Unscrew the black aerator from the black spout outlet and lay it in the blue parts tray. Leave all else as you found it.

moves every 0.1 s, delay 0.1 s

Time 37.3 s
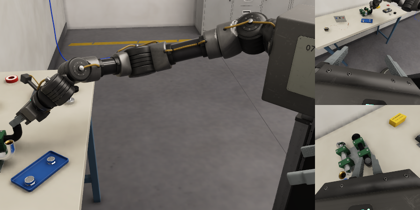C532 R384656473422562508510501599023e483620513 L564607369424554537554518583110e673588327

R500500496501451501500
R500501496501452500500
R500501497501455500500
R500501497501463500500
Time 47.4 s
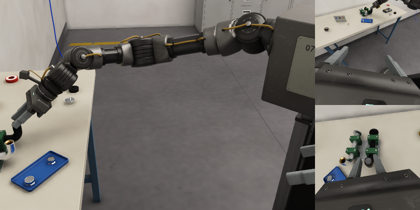C532 R383656472424562479473499596034e486619526 L564607368425554537554518582110e673588327

R501501502500555500500
R503500501501546500500
R503499500502535500500
R502498501502524500500
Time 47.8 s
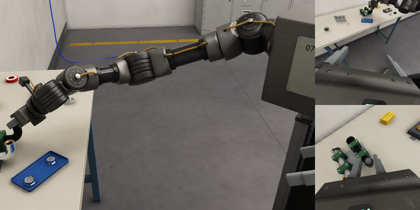C532 R383656473429562533543501590034e483622501 L564607368425554537554518583110e673588327

R501497501501515500500
R501498501500508500466
R500499500
hold
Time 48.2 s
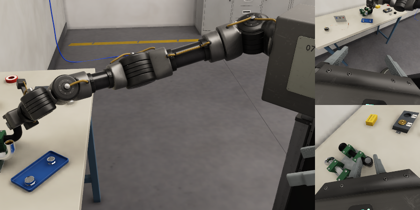C532 R384656473440562550564500577030e483616486 L564607368425554537554518583110e673588327

hold
R499500499500496500500
R499500499500489500500
R498500499500477500500
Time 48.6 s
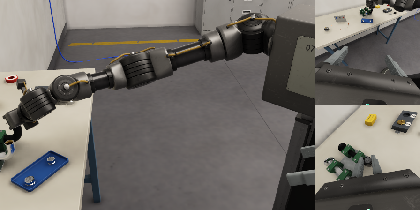C532 R384656474440562550564500577023e483616487 L564607368425554537554518583110e673588327

R497500499500464501500
R497500498501455501500
R497500498501452501500
R498500497501452501500
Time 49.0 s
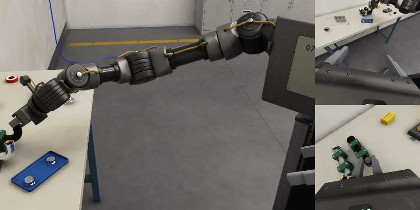C532 R384656473425562521527501596023e484623509 L564607368425554537554518582110e673588327

R498500497501452501500e506487548
R499500496501452501500
R499500496501453500500 L498501499
R499500497501459500500
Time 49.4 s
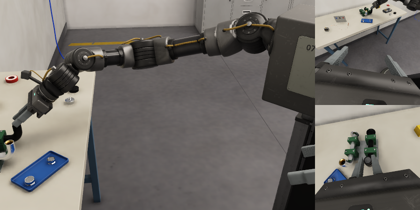C532 R384656473427562471464501593023e486619528 L564607369424554537554518582110e673588327

R499501497501468501500
R500500496500479502500
hold
hold
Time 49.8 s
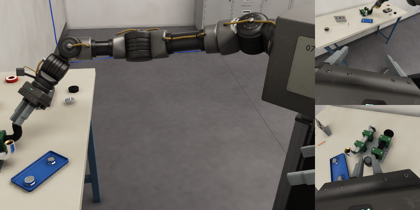C532 R384656472447562443427500568023e482609521 L564607368424554537553518583110e673588327

hold
hold
R500499497500499500511
hold
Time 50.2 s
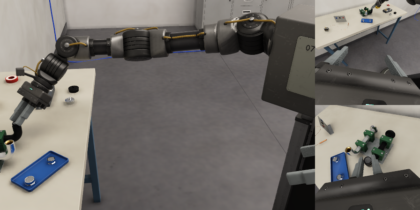C532 R384656472448562441425500566023e481609520 L564607368425554537554518583110e673588327

hold
R500500497
R500501499500501501500
R499501500500507500500
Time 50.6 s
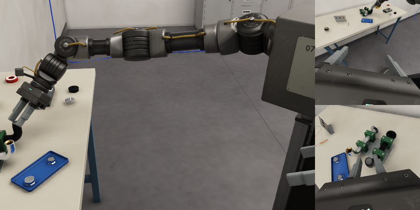C532 R384656471448562441425500566034e481608519 L564607368425554537554518583110e673588327

R499500502500515500500 L500500500
R499499502500523500500
R499499502500536500500
R499499501500549501500e507528495 L501500500
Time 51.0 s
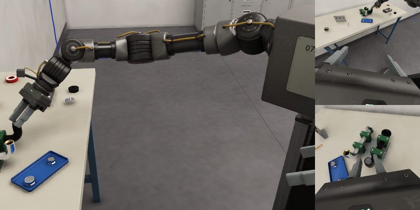C532 R384656472439562451437500578034e484614527 L564607368425554537554518582110e673588327

R499499501500557501500
R500500501500560501500
R501500501500557500500
R502501501500551500500
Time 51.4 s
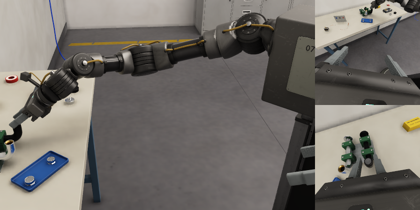C532 R383656473421562502503500600034e485624518 L564607368425554537554518583110e673588327

R503499501501541500500
R502498501501530500500
R502497501501519500500
R501498501501511500466
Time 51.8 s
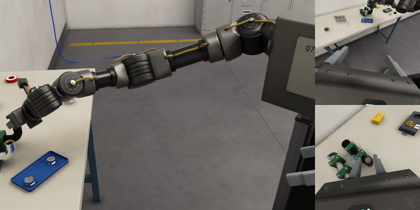C532 R384656473435562544556501583034e483619493 L564608368425554537554518583110e673588327

R500499501501505500500
hold
hold
R499499500500499500500
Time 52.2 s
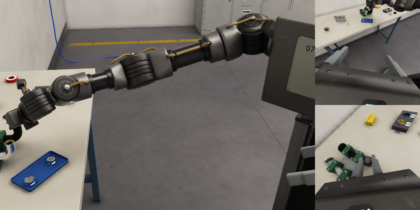C532 R384656474440562551564500576023e483616486 L564607368425554537554518583110e673588327

R499500499500492500500
R499500499500483500500
R498500498500470500500
R498500498500460501500
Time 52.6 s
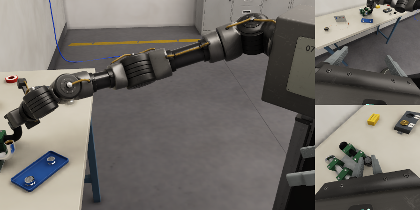C532 R384656474436562545557500582023e483619493 L564608368425554537554518583110e673588327

R497500498500454501500 L500500500
R498499498501452501500
R498499497501451501500
R499500496501452501500
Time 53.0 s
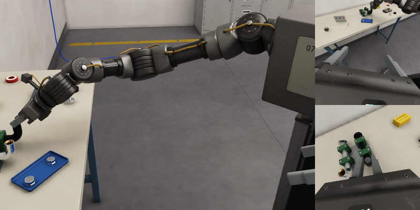C532 R384656473422562502503501600023e485624518 L564607369424554537554518583110e673588327

R499500496501453501500
R499500496501455501500
R500500497500463500500
R500500497500474501500
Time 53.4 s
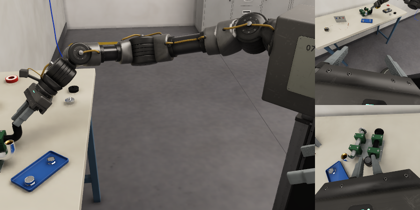C532 R384656472436562455443500582023e485616528 L564607369424554537554518583110e673588327

R500499496500486501500
hold
hold
L501500499
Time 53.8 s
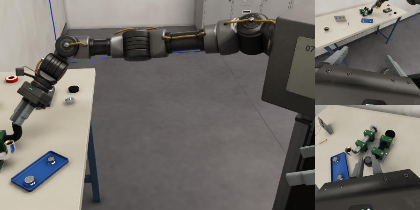C532 R384656472448562441425500566023e481608520 L564607368425554537554518583110e673588327

hold
R500499497500499501511
hold
hold
R500500499 L500500500
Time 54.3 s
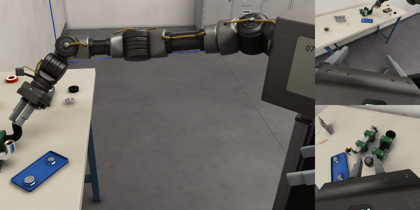C532 R384656472448562441425500566034e481608520 L564607368425554537554518583110e673588327

R500501500500504500500
R499501501500511500500
R499500501500518500500e512526522
R499499501500527500500
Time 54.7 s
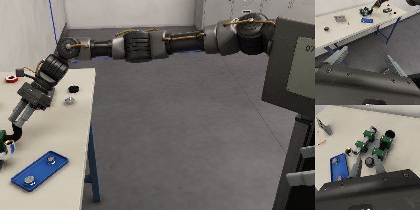C532 R384656471445562444429500570034e483611523 L564607368425554537554518583110e673588327

R499499501500541500500
R499499502500554501500
R499499502499559501500
R500500502500559501500
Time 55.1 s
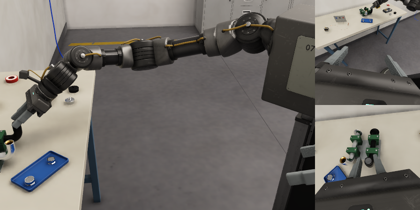C532 R383656472425562478471499596034e486622526 L564607368425554537554518583110e673588327

R501501501500555500500
R502500501501548500500
R502498501501537500500
R502497501501526500500
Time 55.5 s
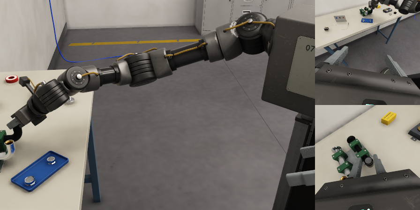C532 R383657473429563532542501591034e484623502 L564608368425554537554518583110e673588327

R502497501501516500500
R501498501501508500466
hold
hold
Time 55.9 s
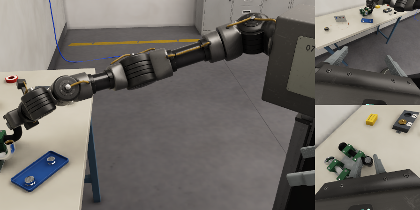C532 R384656473440562550564500577033e483617487 L564607368425554537554518583110e673588327

R499499500
R499500500500497500500
R499500499500490501500
R498500499500479501500
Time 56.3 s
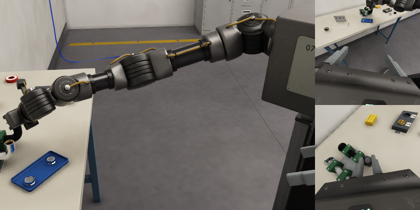C532 R384656474440562550563500577023e483617487 L564607368425554537554518583110e673588327

R498500498500465500500
R497500498500456500500
R497500498501452501500e509510565
R497499498501453501500
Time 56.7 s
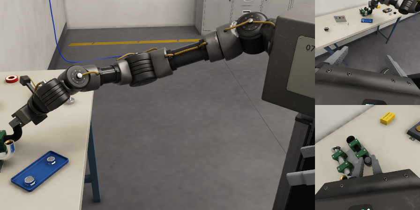C532 R384656473425563521528501596023e485625508 L564607368425554537554518582110e673588327

R498499497501452501500
R498500496501453501500
R498500496501454501500
R499500496500458501500
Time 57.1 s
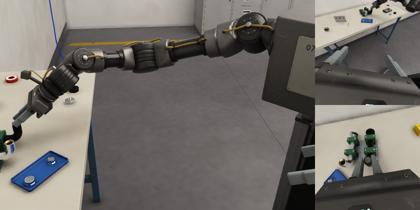C532 R384656473427563473466500594023e486621527 L564607369424554537554518582110e673588327

R499500497500468501500
R500500496500478501500
R500499496500488501500
hold
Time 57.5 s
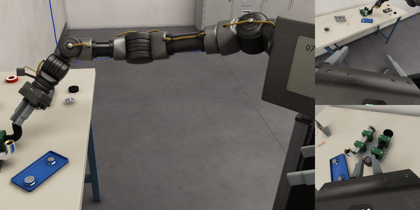C532 R384656472446562443427501569023e482611521 L564607368424554537553518583110e673588327

hold
hold
R499499496500499501511
hold
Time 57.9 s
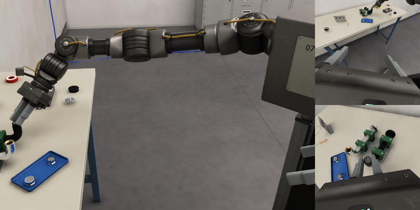C532 R384656472448562441425500566023e481608519 L564607368425554537554518583110e673588327

hold
R500500499
hold
R500500501500506500500
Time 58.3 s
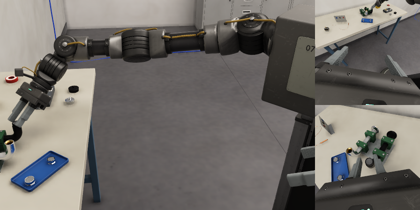C532 R384656471449562441424500565034e481608518 L564608368425554537553518583110e673588327

R499501502500514500500
R500500501500519500500
R499499501500529500500
R499499501500544501500e510530503
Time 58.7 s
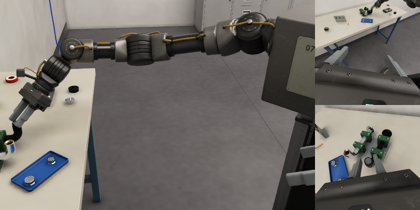C532 R384656472441562449435500576034e484615525 L564607368425554537554518582110e673588327

R499500501500555501500
R500500502500560501500
R500500502500558500500
R502501501500554500500
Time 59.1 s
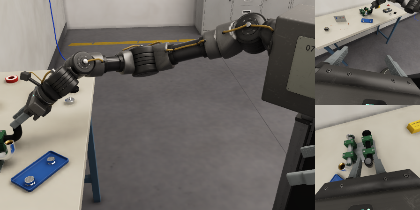C532 R383656473422562496494500600034e486625520 L564607368425554537554518583110e673588327

R502500500501545500500
R503498500501536500500
R502497501501524500500
R501497501501514500466
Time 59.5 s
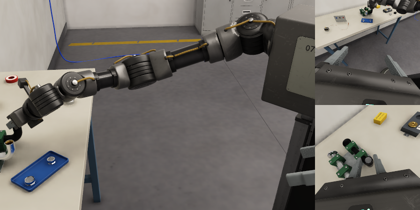C532 R384656473434563542554500584034e483621495 L564608368425554537554518583110e673588327

R500498501501507500500
hold
hold
hold
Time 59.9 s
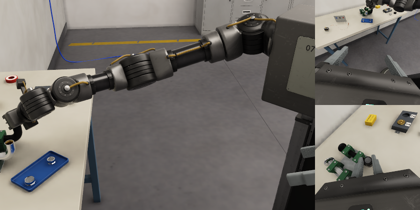C532 R384656474440562551565500576023e483616485 L564607368425554537554518583110e673588327

R499500499500495500500
R499500499500487500500
R498501499500475500500
R498501498500463501500
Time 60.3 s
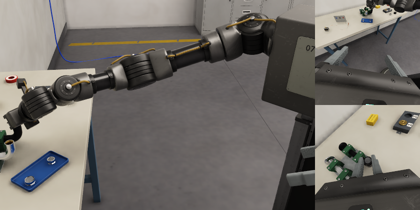C532 R384656474437562547560500580023e483619490 L564608368425554537554518583110e673588327

R498500498500455501500
R498500498501453501500e510510562 L499500500
R498500497501453501500
R499500496501452501500
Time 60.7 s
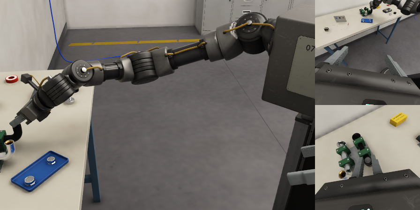C532 R384656473422562507509501600023e486626515 L564607369425554537554518583110e673588327

R499500496501452501500
R499501496501455500500
R499501497501460501500
R499501497501469501500
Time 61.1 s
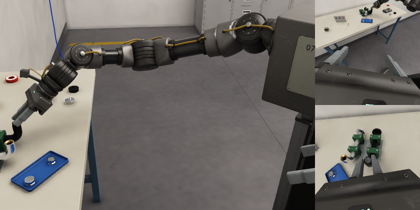C532 R384656473433562460449501586023e486620527 L564607369424554537554518582110e673588327

R500500496500479501500
hold
hold
R500500497500499501500
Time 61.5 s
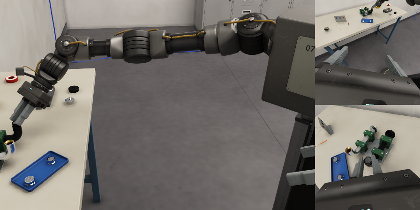C532 R384656472448562441425501566023e481609519 L564607368425554537554518583110e673588327

L500500499
hold
R500500497500499501511
hold
hold
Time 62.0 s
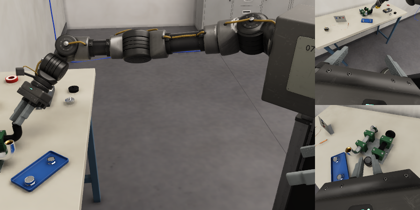C532 R384656472448562441425500566028e481609519 L564607368425554537554518583110e673588327

R500500499500500500500
R500500500500501500500
R499500501500507500500 L501500501
R499500501500514500500
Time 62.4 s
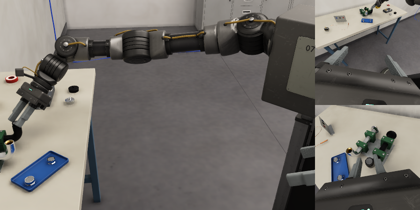C532 R384656471448562441425500567034e481609518 L564607368425554537554518583110e673588327

R500500501500518500500
R499499501500529500500e513529515
R499499501500543500500
R499500501500554500500 L500500499
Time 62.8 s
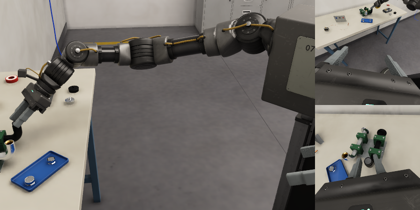C532 R383656472432562461450500586034e485619526 L564607368425554537554518582110e673588327

R499499502500558501500
R500500501500557501500
R502501501501553500500
R503500501501542500500
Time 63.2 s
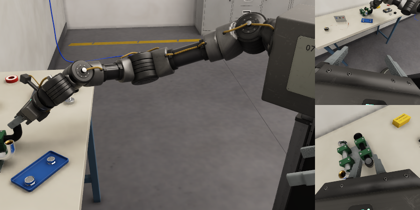C532 R383656473423562516521501598034e486627514 L564607368425554537554518583110e673588327

R503498501501533500500
R502497502501522500500
R501497501501513500466
R500498501501506500500
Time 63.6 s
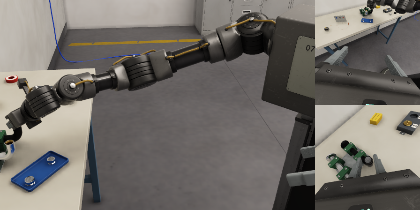C532 R384656473436562545558500582034e484621493 L564607368425554537554518583110e673588327

hold
hold
hold
R499500499500495500500
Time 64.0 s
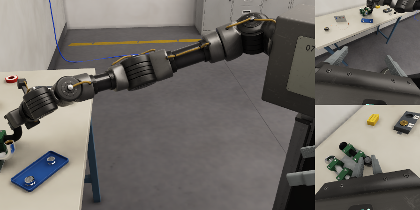C532 R384656473438562548561500580023e483619489 L564607368425554537554518583110e673588327

R499500499500488500500
R498500499500475500500
R498500498500464501500
R498499498500456501500
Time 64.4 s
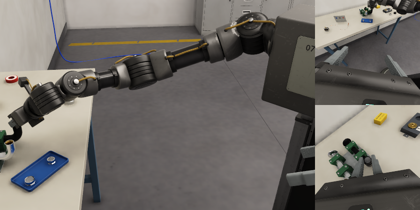C532 R384656473429563533543500591023e484623498 L564607368425554537554518582110e673588327

R498499498500454500500e509507557
R498498497500454500500 L499500500
R499498496500453500500
R499498496499453500500
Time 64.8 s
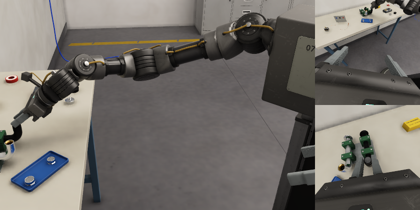C532 R384655473422562489485499599023e487627520 L564607368424554537554518583110e673588327

R499499496499453499500
R500500497500461499500
R502499499500470500500
R503498499499482500500
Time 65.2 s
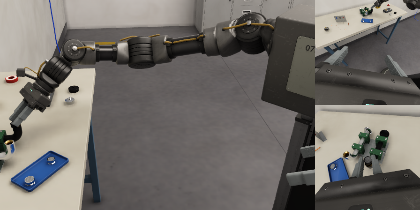C532 R383655471441562449434499575023e484617525 L564607368425554537553518583110e673588327

hold
hold
hold
hold
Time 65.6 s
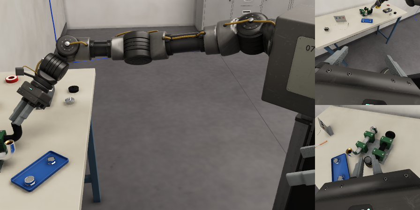C532 R384655471447562442426500568023e482611520 L564607368425554537554518582110e673588327

R500499500
hold
R501496499500499500500
R503490498500498500500
R510485489500496500500
R519482478500496500500
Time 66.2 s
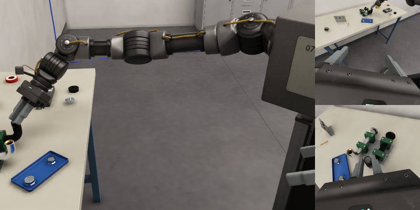C532 R384653471447562441426500567023e482610520 L564607368425554537554518583110e673588327

R526486468500496500500e507518512
R530494464500496500500e508523508
R531504462500495500500
R530513463500495500500
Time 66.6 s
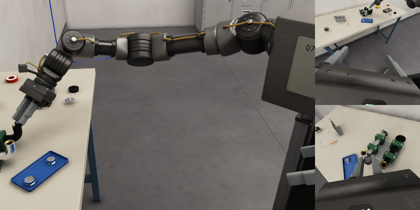C532 R393648461450562439422500563023e484615524 L564607368425554537554518583110e673588327

R528520467500496500500
R525527470499496500500
R521533475
R517539480
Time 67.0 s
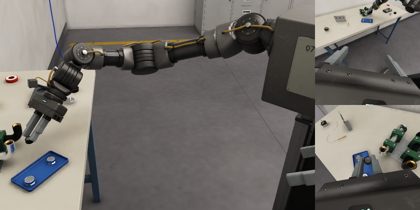C532 R404655448454562437419500559023e487624524 L564607368425554537554518583110e673588327

R512540486
R507536492
R503527496
R501518499
